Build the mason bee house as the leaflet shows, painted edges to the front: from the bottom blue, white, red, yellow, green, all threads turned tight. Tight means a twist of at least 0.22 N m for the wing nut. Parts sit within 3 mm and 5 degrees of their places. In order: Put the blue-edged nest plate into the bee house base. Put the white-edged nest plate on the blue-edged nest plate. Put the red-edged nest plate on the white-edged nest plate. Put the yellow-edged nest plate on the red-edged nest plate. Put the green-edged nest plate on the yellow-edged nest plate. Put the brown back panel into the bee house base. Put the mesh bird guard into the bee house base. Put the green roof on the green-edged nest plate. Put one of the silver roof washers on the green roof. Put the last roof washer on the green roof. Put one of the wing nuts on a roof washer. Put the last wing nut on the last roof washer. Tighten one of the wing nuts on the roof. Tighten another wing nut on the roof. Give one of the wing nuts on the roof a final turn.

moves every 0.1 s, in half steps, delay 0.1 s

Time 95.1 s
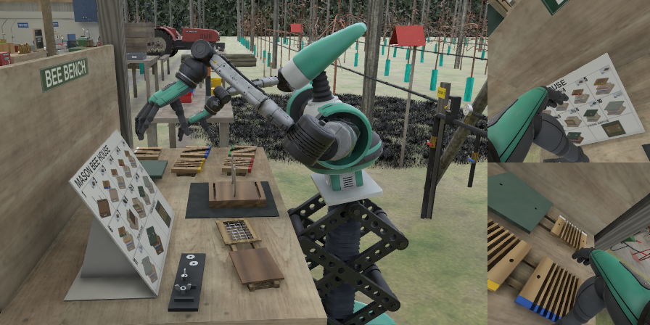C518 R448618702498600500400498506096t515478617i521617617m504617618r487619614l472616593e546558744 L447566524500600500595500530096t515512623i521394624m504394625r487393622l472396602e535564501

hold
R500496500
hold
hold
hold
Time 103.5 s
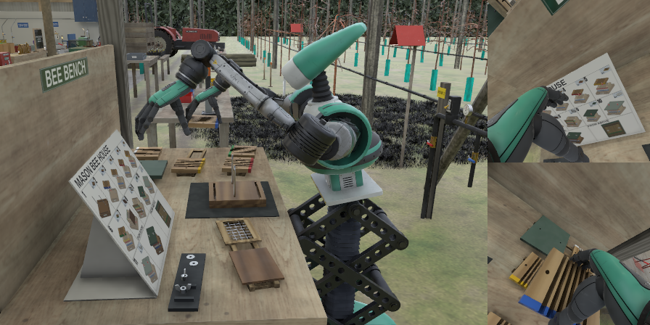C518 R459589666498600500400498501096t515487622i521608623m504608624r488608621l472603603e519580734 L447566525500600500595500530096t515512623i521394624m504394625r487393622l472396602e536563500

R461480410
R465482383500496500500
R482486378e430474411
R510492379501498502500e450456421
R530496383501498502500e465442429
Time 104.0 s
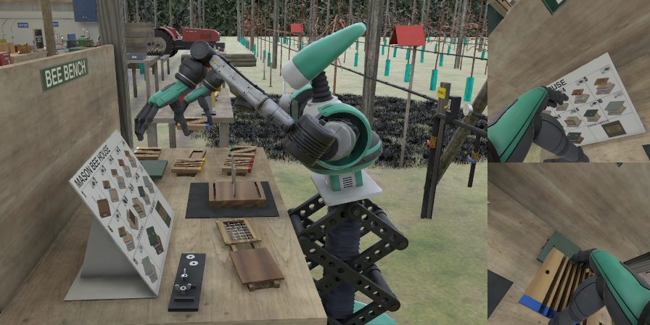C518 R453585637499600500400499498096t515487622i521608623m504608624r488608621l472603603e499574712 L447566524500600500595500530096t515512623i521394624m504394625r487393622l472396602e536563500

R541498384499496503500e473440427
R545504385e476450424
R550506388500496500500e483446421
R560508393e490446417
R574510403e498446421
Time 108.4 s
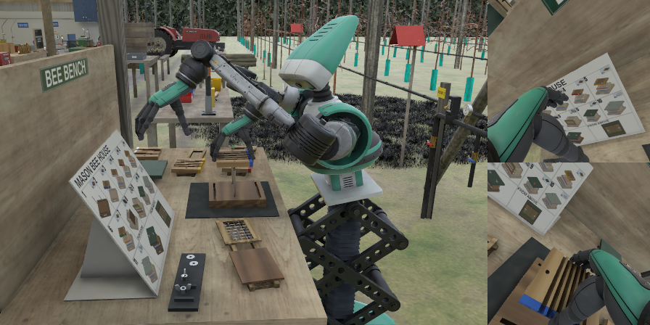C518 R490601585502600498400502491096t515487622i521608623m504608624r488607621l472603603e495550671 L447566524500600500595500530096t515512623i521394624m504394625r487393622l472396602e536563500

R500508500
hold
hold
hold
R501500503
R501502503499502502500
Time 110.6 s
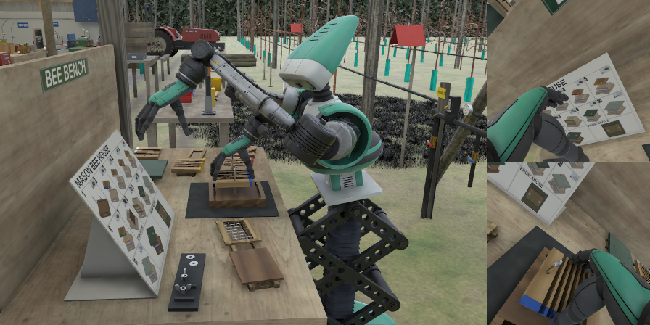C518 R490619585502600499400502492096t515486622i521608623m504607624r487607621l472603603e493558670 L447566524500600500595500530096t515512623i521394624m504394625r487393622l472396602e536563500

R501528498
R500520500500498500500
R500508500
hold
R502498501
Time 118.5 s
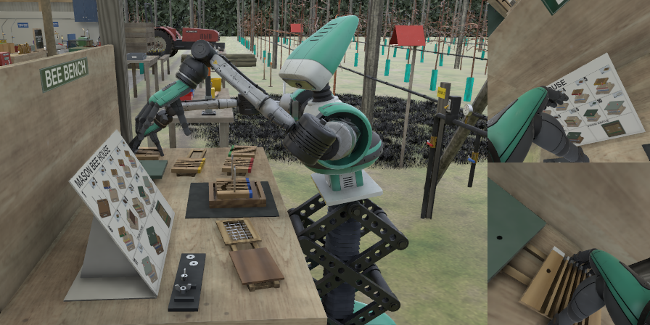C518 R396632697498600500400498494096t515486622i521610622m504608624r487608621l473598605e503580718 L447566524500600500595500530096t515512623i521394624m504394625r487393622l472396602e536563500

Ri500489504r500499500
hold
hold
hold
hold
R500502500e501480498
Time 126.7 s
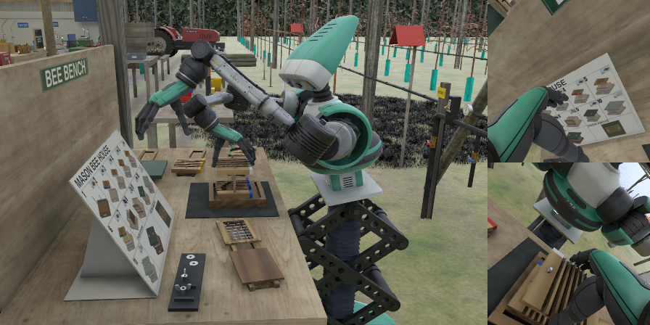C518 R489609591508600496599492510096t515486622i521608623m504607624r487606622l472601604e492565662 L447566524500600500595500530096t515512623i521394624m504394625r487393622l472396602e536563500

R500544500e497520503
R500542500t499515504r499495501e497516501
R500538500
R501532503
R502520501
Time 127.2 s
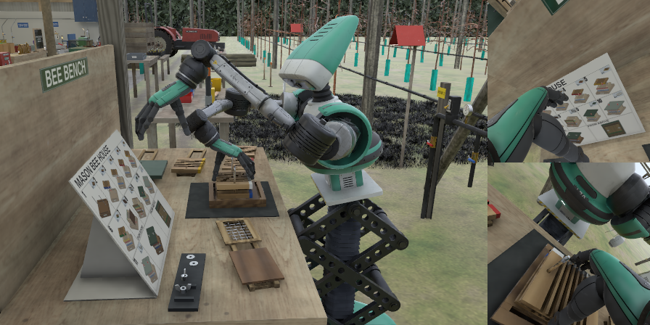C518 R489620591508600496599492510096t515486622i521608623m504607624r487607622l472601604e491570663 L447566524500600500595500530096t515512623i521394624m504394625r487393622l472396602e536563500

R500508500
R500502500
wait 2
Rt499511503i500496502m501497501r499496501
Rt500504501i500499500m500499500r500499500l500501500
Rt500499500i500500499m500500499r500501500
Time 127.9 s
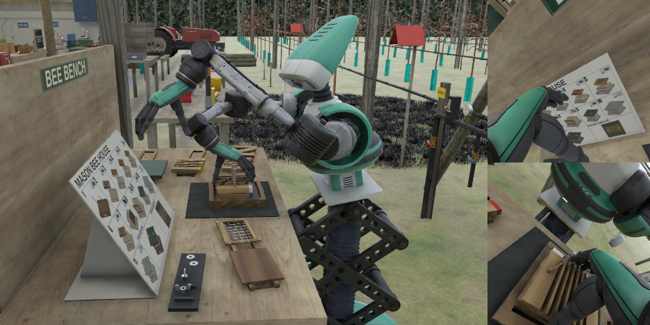C518 R489622591508600496599492510096t515486622i521609623m504607625r487607622l472601604e491571663 L447566524500600500595500530096t515512623i521394624m504394625r487393622l472396602e536563500

Rt500499499i500501499m500501499r500501499
Rt500498499i500502499m500502499r500502499l500502499
Rt500498499i500503499m500503499r500503498l500502499
Rt500494497i500505497m500506497r500507496l500506497
Rt501492495i500507495m500509495r500508495l500511492
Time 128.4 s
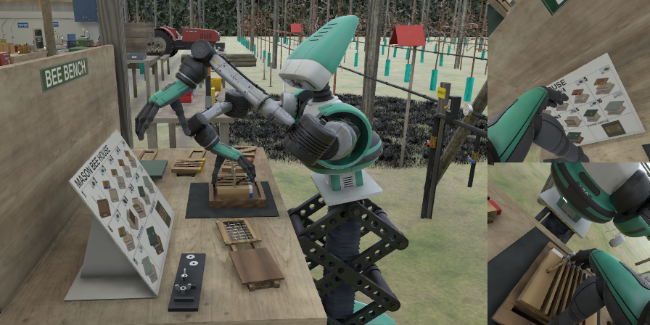C518 R489621591508600496599492510096t515483621i521612621m503610623r487610620l472603603e491571663 L447566524500600500595500530096t515512623i521394624m504394625r487393622l472396602e536563500

Rt499494496r500508495
Rl500507495
R500496500t499499499l500504497
R500476500l500504497
R502452501
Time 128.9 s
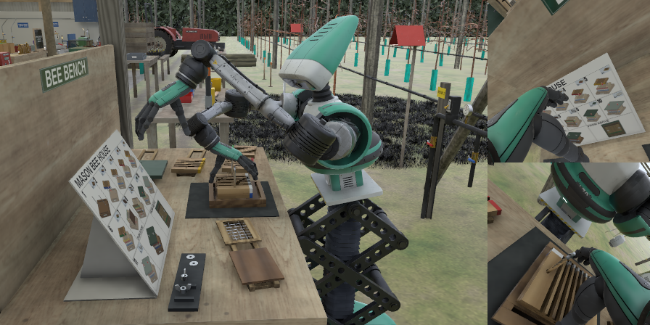C518 R489621591508600496599492510096t515476616i521618617m503618618r487619614l472614596e491570663 L447566524500600500595500530096t515512623i521394624m504394625r487393622l472396602e536563500

R502428501e505464498
R502410501e509456495
R502402501e510456491
R500408500e513458490
R500442500e508474490
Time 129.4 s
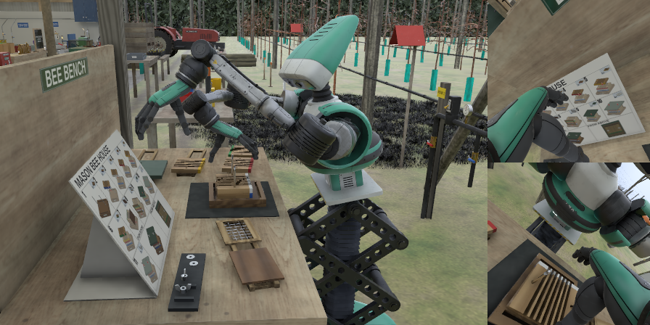C518 R489599591508600495599493510096t515476616i521618617m503618618r487619614l472615595e493560661 L447566524500600500595500530096t515512623i521394624m504394625r487393622l472396602e536563500

hold
hold
hold
hold
hold
R502500501
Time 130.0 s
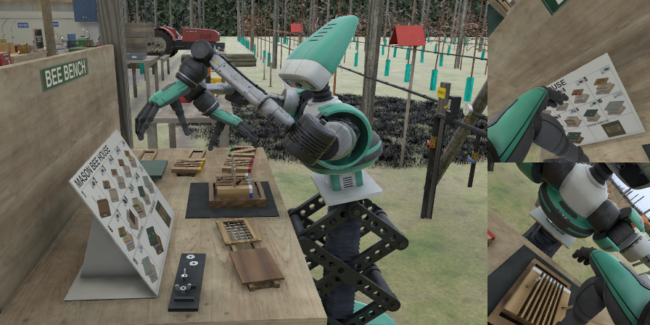C518 R489594591508600496599492510096t515476616i521618617m503618618r487619614l472615595e494559661 L447566524500600500595500530096t515512623i521394624m504394625r487393622l472396602e536563500

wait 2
R500500500
Lt500503499i500496498m500498499
Lt500511495i500486493m500492496r500495498l500498499
Lt500518489i500481488m500485491r500489494l499493495
Lt500520485i500480486m500484489r500481487l498485488
Lt500514488i500487488m500485488l498484485
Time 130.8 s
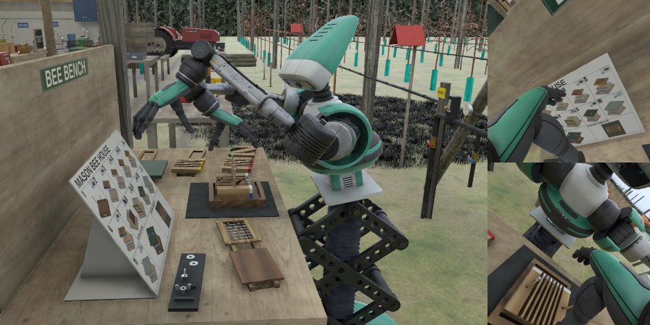C518 R489594591508600496599492510096t515476616i521618617m503618618r487619614l472615595e494559661 L447566524500600500595500530096t515529613i521378615m504380617r487382615l471389598e536563500

Li500493492m500490491
Lr500493494
Lm500497498
R500498506500506500500 Ll499497496
R490488535500528500500
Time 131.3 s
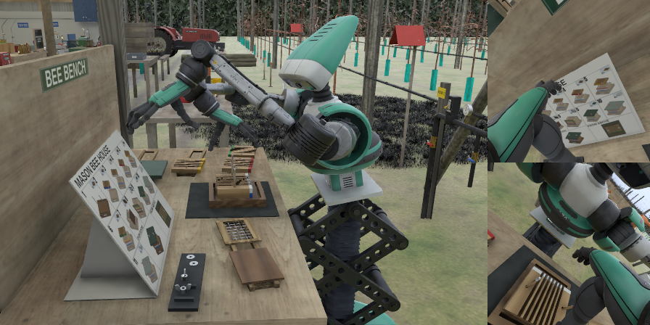C518 R489594592508600496599492508096t515476616i521618617m503618618r487619614l472615595e493559662 L447566524500600500595500530096t515536606i521371607m504370608r487369605l470380589e536563500

R478476569502550501500
R473472586502562501500e503484629 Ll499497496
R475472587502566501500e515482627
R476470585502564501500e528486622
R475470583502564501500e535492614 Ll499497496
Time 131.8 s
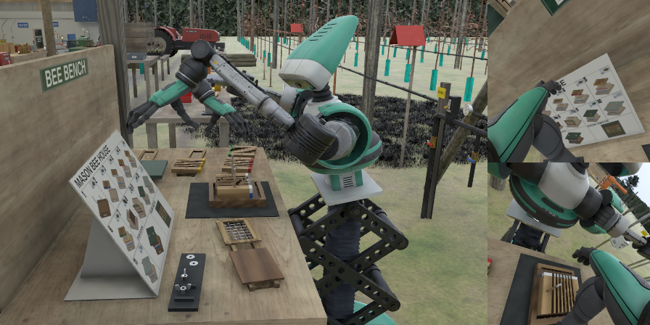C518 R482588612504600494589494455096t515476616i521618617m503618618r487619614l472615595e496555694 L447566525500600500595500530096t515536606i521371607m504369608r487369605l470379588e536563501

R475472583502564501500e538506607
R475474583502564501500
R472470584502564501500 Ll499497496
R472472584503564499500
R475472583503564499500
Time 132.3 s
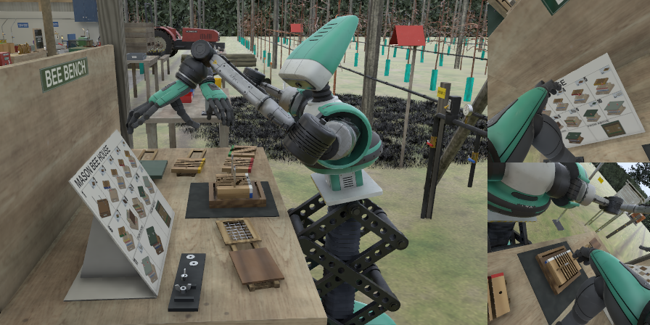C518 R475580635500600495547495412096t515476616i521618617m503618618r487619614l472615595e509556720 L447566525500600500595500530096t515536606i521371607m504369608r487369605l470378587e536563500

R476472581504562500500e561496562 Ll499497496
R473472582504562500500e562494554
R473470582503564499500
R473472582503564499500
R473472582503564499500
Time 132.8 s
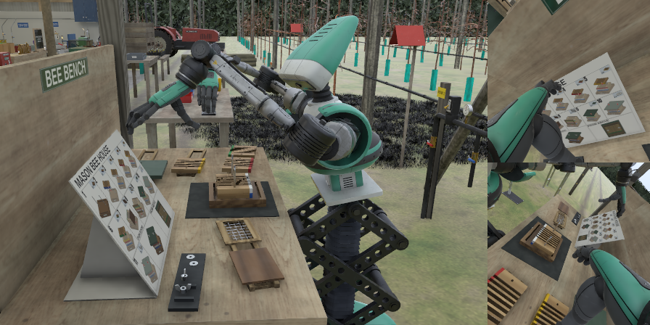C518 R467573657499600498489498401096t515476616i521618617m503618618r487619614l472615595e525557734 L447566524500600500595500530096t515536606i521371607m504369608r487369605l470377586e536563500

R473472582503564499500
R474472578503562499500
R479476567503552499500e531498515
R483482551503538499500e522494509
R491490527501520498500
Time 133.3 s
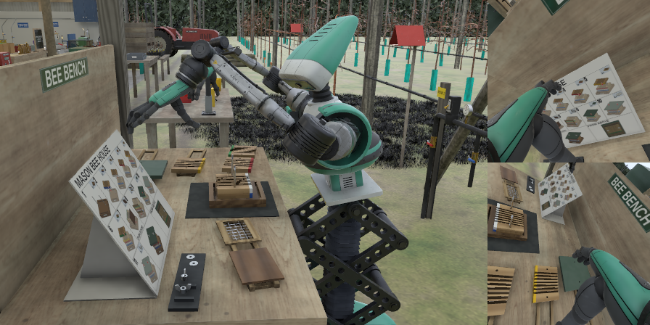C518 R461566677500600499442499419096t515476616i521618617m503618618r487619614l472615595e534558739 L447566525500600500595500530096t515536606i521371607m504369608r487369605l470377586e536563500

hold
R500500500502502501500
R500500500502500501500
B499500500
B492497500
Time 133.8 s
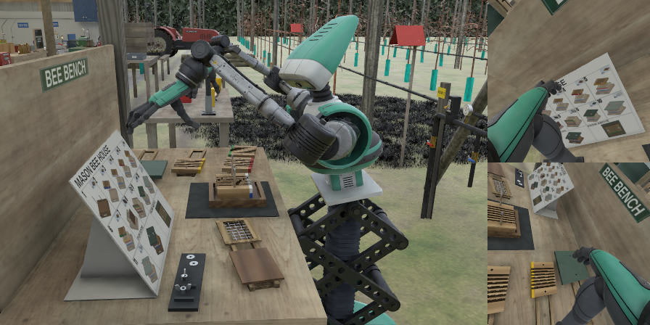C518 R461566678500600500439500421096t515476616i521618617m503618618r487619614l472615595e534558739 L447566524500600500595500530096t515536606i521371607m504369608r487369605l470377586e536563500

B480491500
B466485501
B455481501
B449478500
B449478500
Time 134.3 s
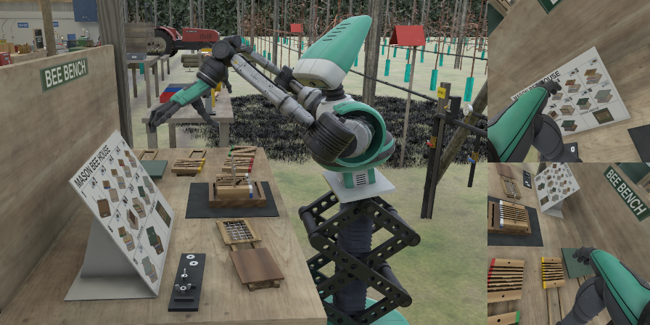C518 R479566687500600500439500421096t515476616i521618617m503618618r487619614l472615595e552557748 L466566533500600500595500530096t515536606i521371607m504369608r487369605l470377586e555563509

B453480501
B462484501
B475489500
B489495500
hold
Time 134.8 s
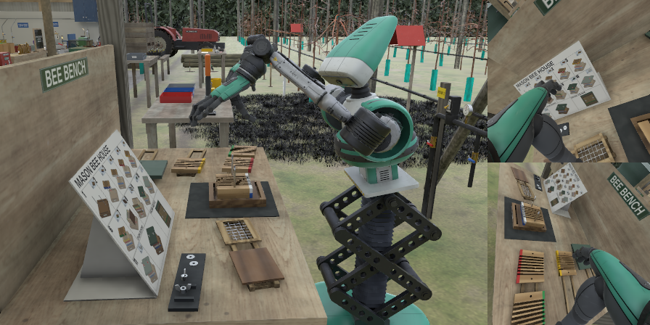C518 R498566695499600500439499420096t515476616i521618617m503618618r487619614l472615595e570558757 L485565542499600500595501530096t515537606i521371607m504369608r487369605l470377586e572563518

hold
hold
hold
hold
hold
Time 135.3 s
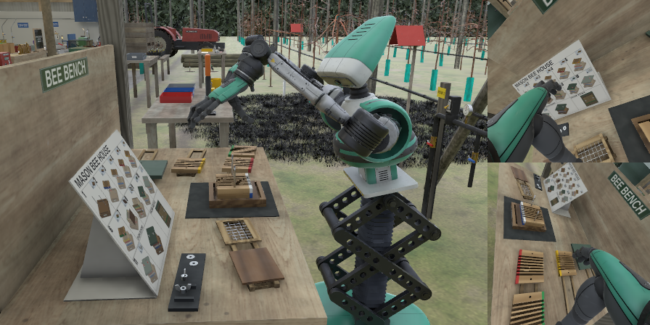C518 R496566695500600500439500420096t515476616i521618617m503618618r487619614l472615595e569557756 L483566541500600500595500530096t515537606i521371607m504369608r487369605l470377586e572563517

hold
hold
hold
L507518546500504500500t500498502i500502502m500503502r500503502l501503504
L509536593500510500500t500492507i500507507m500508507r500509507l502505506
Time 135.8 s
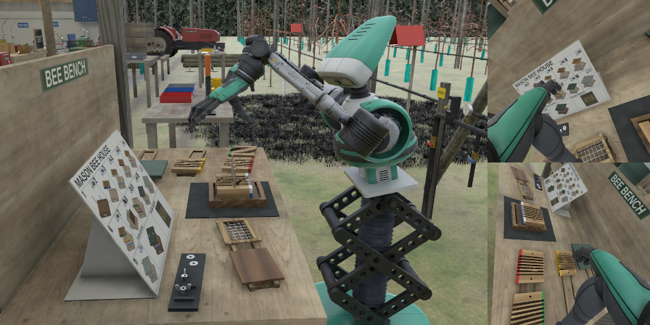C518 R496566694500600500439500420096t515476616i521618617m503618618r487619614l472615595e569558756 L484567545500600500596500529096t515536607i521371607m504370609r487370605l470378587e572563518

L508546612500512500500t500489509i500509509m500509508r500509508l501503503
L508546612500510500500t500493505i500503502m500502501r500505504l501501501
L511546610500510500500t500502498i500503501m500502501l501502502e472500515
L511544609502512501500t500501499i500504503m500504503r500504502l501503503e471496518
L510544608502512501500i500504503m500505504e464498524
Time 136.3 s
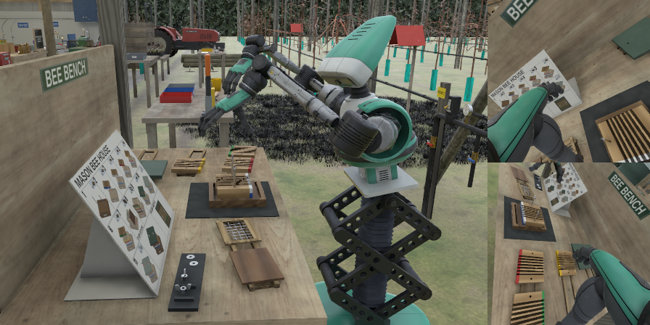C518 R496566695500600500439500420096t515476616i521618617m503618618r487619614l472615595e569557756 L486580575499600500598501519096t515530612i521379614m504378615r487378612l472383592e565564521

L509546608500510500500t500498502i500503503m500504503e457500530
L509546610500510500500t500498502r500501501e453502535
L511546610502512501500t500498502e449502544
L511546609502512501500t500497502i500503501m500501500e450500548
L509544608500510500500t500498501i500501500m500500499
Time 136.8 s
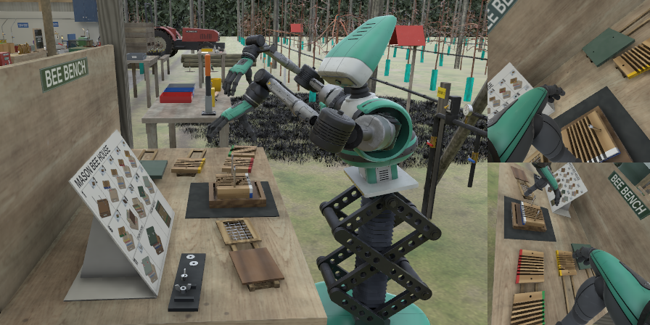C518 R496566695500600500439500420096t515476616i521618617m503618618r487619614l472615595e569557756 L489593604499600500600501509096t515526616i521382617m504382618r488381614l472384593e552564532

L509546608500510500500m500499500
L509546610502510501500m500499500
L511546609502512501500e454506570
L511544609501512503500
L509544608501510503500
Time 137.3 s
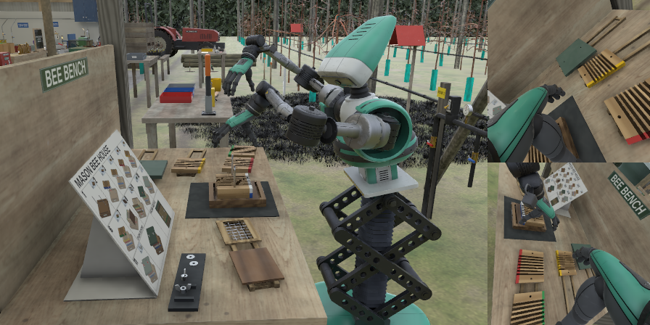C518 R496566695500600500439500420096t515476616i521618617m503618618r487619614l472615595e569558756 L491605634498600500600502499096t515524616i521383617m504381618r488381614l472384593e538566550

L509544608500510500500
L509542603500510500500e472512584
L509540593502510501500e480512574
L508530575501508503500e487508562
L506522552501506503500
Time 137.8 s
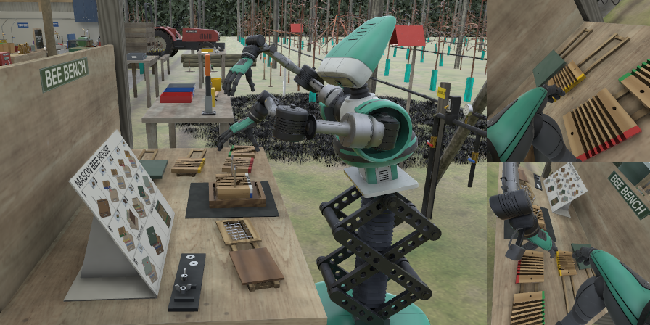C518 R496566695500600500439500420096t515476616i521618617m503618618r487619614l472615595e569558756 L493616660498600500599502490096t515524616i521383617m504381618r488381614l472384593e531569572

L504510528
hold
L500500500
hold
L500504500
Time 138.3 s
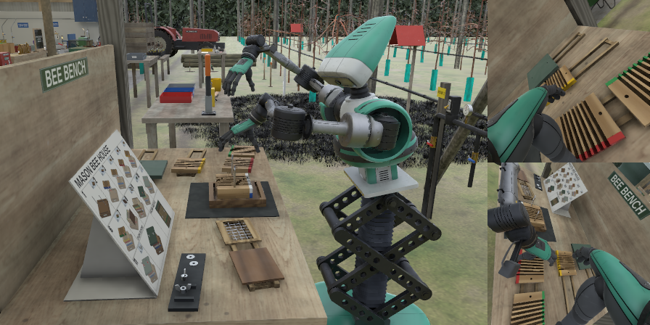C518 R496566695500600500439500420096t515476616i521618617m503618618r487619614l472615595e569558756 L494618664497600500599503489096t515524616i521383617m504381618r488381614l472384593e531570575

L497522501501498498500
L494544504
L494552504
L497550503
L500538500500500500500
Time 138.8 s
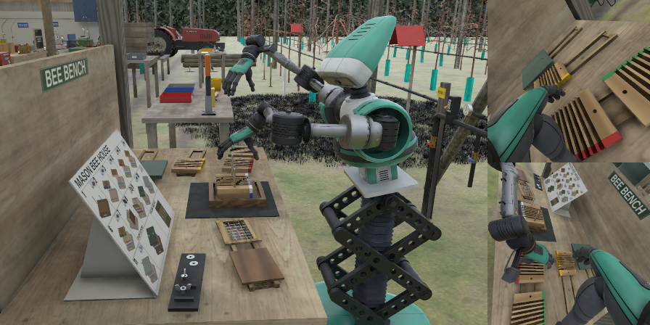C518 R496566695500600500439500420096t515476616i521618617m503618618r487619614l472615595e569558756 L493628664498600501599502489096t515524616i521383617m504381618r488381614l472384593e530576576

L503526499
hold
L502504501
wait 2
L500498500t500499501i500502502m500503502r500502502l500503502
Lt500491505i500507505m500509506r500508505l500508506
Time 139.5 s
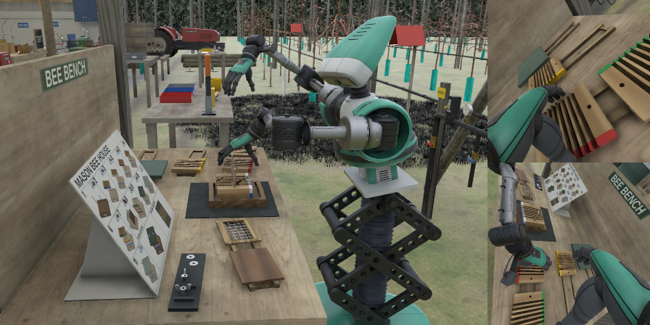C518 R496566695500600500439500420096t515476616i521618617m503618618r487619614l472615595e569558756 L493632664498600500599502489096t515524616i521383617m504382618r488382615l472385594e530578576

Lt500488507i500512507m500512507r500512507l500511508
Li500514506m500513505r500512505l500510507
Lt500495502i500503501m500507501r500508503
Lt500492502i500504501m500498499r500499500l500502502
Lt500484504i500505501m500498499r500502501
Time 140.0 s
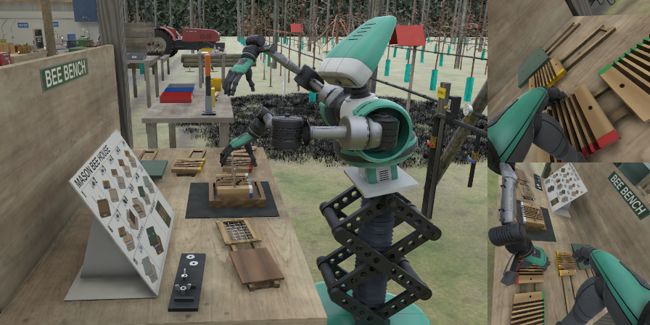C518 R496566695500600500439500420096t515476616i521618617m503618618r487619614l472615595e569558756 L493632664498600500599502489096t515517621i521391622m504393624r488393621l472397603e530577576

Lt500480504i500508503m500501500r500503501
Lt500484503i500509503m500504500r500502501
Lt499486503i500511504m500506501r500503501
Li500513504
Lt498488502r500506502
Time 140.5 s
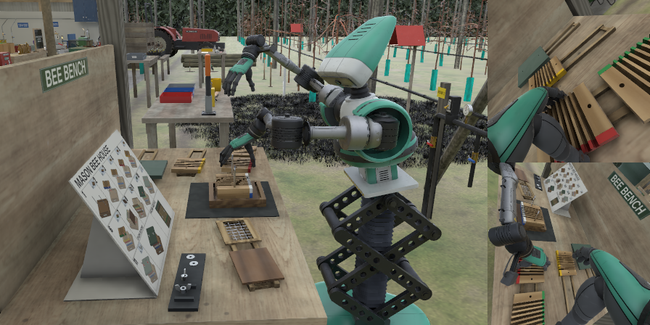C518 R496566695500600500439500420096t515476616i521618617m503618618r487619614l472615595e569558756 L493632664498600501599502489096t516512622i520389622m504391623r488391621l473399604e530577576

Li501512504r500505501
L500498500
L500482500e500484500
L501460498t497488502
L499432487500498500500
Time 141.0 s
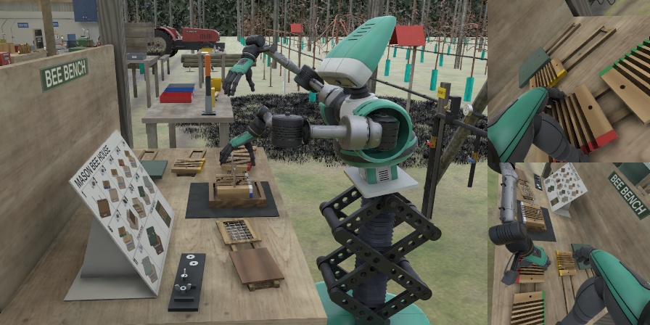C518 R496566695500600500439500420096t515476616i521618617m503618618r487619614l472615595e569558756 L493628664498600501599502490096t516512623i520390622m504391624r488390620l473399604e530575576

L500414470
L498412443500496500500
L497420419500494500500e518462431
L496428405500492500500e524468421
L497432403500494500500t497489502i502510503m500507501e529476419
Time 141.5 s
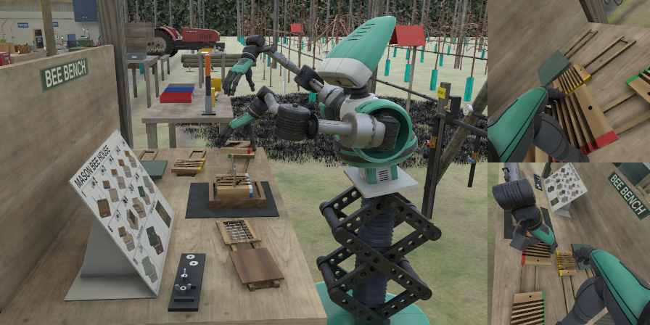C518 R496566695500600500439500420096t515476616i521618617m503618618r487619614l472615595e569558756 L492606648498600501600502494096t515512623i520391622m504391624r488390620l472399604e534566562

L496440399498494499500e534478423
L496448394498492499500
L496454390499492502500
L497462388498494499500
L495470386498494499500
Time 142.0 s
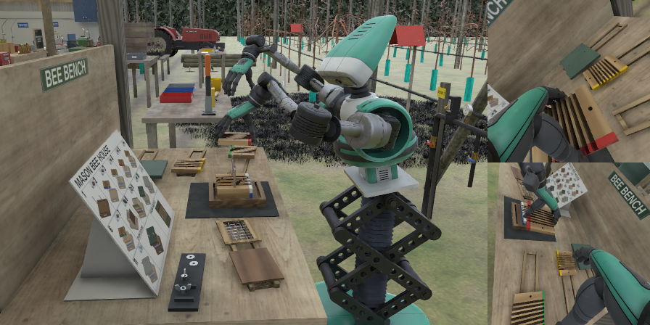C518 R496566695500600500439500420096t515476616i521618617m503618618r487619614l472615595e569557756 L491593619498600500600502501096t514513622i521392622m505391624r488391620l472399604e545564540

L495480386500492500500e560504429
L496494390500492500500
L496502401498494499500t499489502i502508502m499506501
L496514425498496499500
L498522452
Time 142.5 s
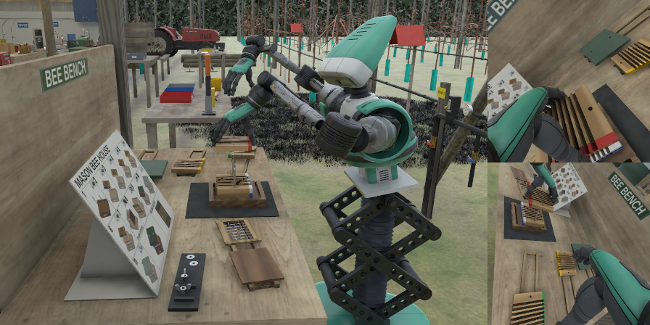C518 R496566694500600500439500420096t515476616i521618617m503618618r487619614l472615595e569557756 L490592592498600500600502506096t514513622i521392622m504391624r488391620l472399604e560567524

L499516476
hold
hold
hold
L500514504502494501500
